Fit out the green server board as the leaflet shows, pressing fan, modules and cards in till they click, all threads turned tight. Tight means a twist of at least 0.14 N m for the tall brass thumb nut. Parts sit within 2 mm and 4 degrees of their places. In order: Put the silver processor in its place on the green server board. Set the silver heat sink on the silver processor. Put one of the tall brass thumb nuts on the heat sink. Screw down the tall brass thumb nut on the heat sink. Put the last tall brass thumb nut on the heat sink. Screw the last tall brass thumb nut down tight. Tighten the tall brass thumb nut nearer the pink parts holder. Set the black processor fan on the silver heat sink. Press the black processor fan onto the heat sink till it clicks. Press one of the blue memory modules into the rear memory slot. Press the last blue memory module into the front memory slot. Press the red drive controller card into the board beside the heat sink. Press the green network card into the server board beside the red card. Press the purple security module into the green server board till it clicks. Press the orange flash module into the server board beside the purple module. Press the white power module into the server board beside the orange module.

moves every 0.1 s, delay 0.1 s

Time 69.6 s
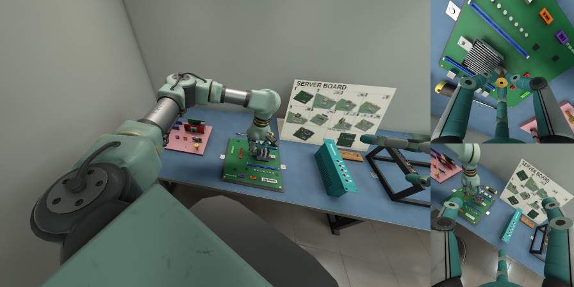C549 R591552294494560580599511499142t500418647i571541647m429541647e634560211 L543627354503600501447502416015t500515646i514492646m486492647e471559356 E538548

L499500500
hold
hold
L499500500501523500500t501487494i480511488m517508491
L499500500502546501500t501487493m518508490
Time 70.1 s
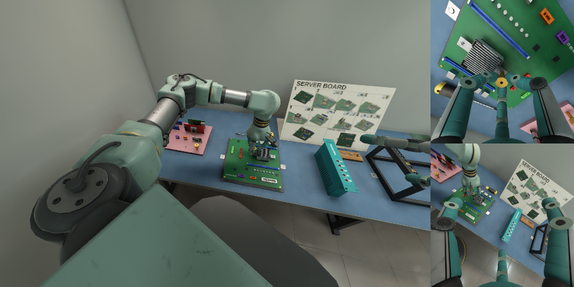C549 R591552294494560580599511499142t500418647i571541647m429541647e634560211 L543627355503600501446502416015t500515646i514492646m487492646e472560356 E538548

L499500499502565501500t501487493
L499500499502571501500t501487493m518507490
L499500499502573500500
L499500499502573500500
L499500499502573501500e500519497
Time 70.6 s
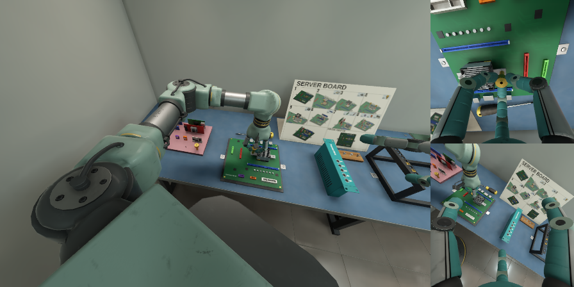C549 R591552294494560580599511499142t500418647i571541647m429541647e634560211 L543627355503600501400503491015t500514645i514491646m487492646e471564356 E538548

L499500499502573501500
L499500499502573501500
L499500499502573501500
L498500498502573501500
L498500498502573501500e503520495
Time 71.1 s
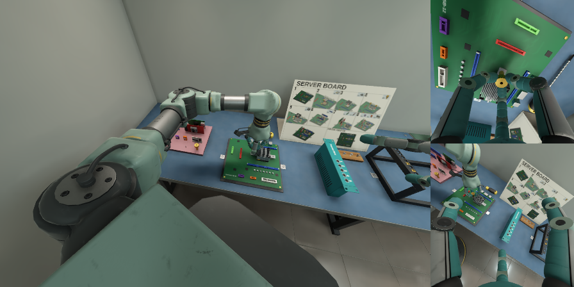C549 R591552294494560580599511499142t500418647i571541647m429541647e634560211 L543627355503600501443501582015t500514645i514491646m487492646e471571354 E538548

L498500498502573500500
L498500498502572500500
L498500499502572500500
L498500499502573501500
L498500499502573501500e506519493
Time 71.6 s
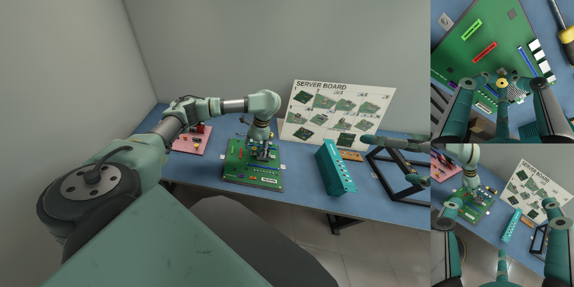C549 R591552294494560580599511499142t500418647i571541647m429541647e634560211 L543628355503600501542498591015t500515645i513491646m486492646e471578353 E538548

L498499499502573501500
L497500499502573500500
L497500499502573500500t501487494i481512488m520506490
L497499499502573500500e506521491
L498500500502569500500t501490495i485509491m515505493
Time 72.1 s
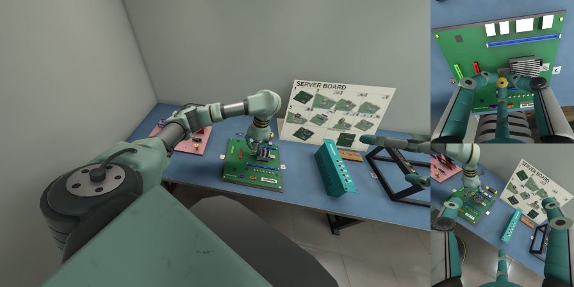C549 R591552294494560580599511499142t500418647i571541647m429541647e634561211 L543628354503600501600497509015t500516646i514492646m486493646e473584350 E538548

L498500500502550500500t500496498i494503497m505501498
L498500500501529500500t500500499i500499500m499500500
Lt500502500i501498500m498499500
Lt500503500i502498500m497498500
Li502498500m497498500
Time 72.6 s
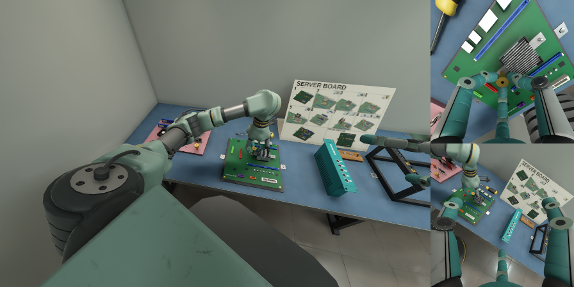C549 R591552294494560580599511499142t500418647i571541647m429541647e634561211 L543628354503600501589498455020t500518646i515491646m485492646e474590348 E538548

hold
hold
Li501499500m498499500
L499498499500488500500t500501500i502499500m499499500
L499498499500467500500t500502500m499499500
L499498500499448500500
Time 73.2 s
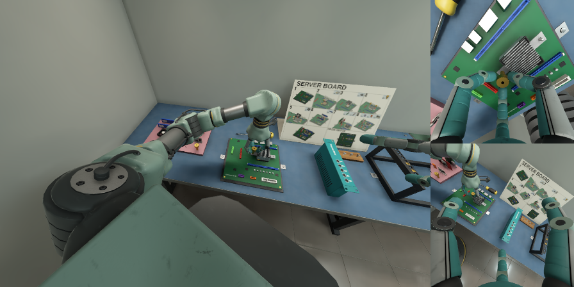C549 R591552294494560580599511499142t500418647i571541647m429541647e634560211 L543628354503600501590498457025t500520646i518489646m481490646e474589348 E538548

L499498500498437500500m500499500e499486506
L499498500498434499500
L499499499498433499500
L499499499499432499500
L499499499498432500500
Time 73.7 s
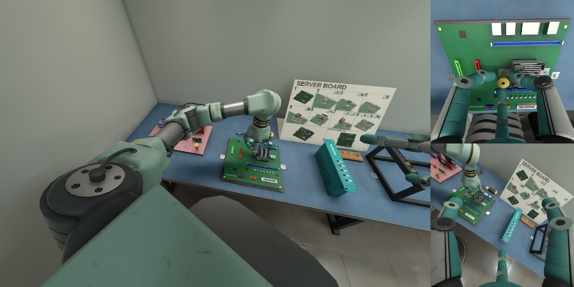C549 R591552294494560580599511499142t500418647i571541647m429541647e634560211 L543628354503600501592497538028t500522646i519489646m481489647e473583351 E538548

L499498499498432500500e500486504
L499498500498432500500
L499498499498432499500
L499499499498432499500
L499499499498432499500
